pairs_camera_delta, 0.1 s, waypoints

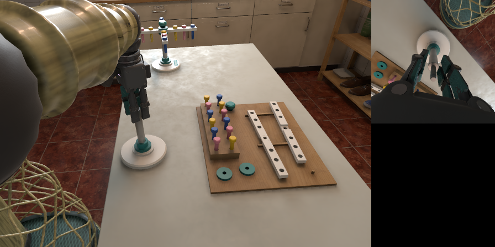R -134 -36 718, 3 78 62, -53 -51 68, 33. Base. Camera 573, -2 -79 -62

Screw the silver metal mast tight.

position x=+0 y=+1 z=+1 rotation rx=-0.3 ry=-11.1 rz=-8.6 | base forward=+1 left=+0 turn_left=+0.0
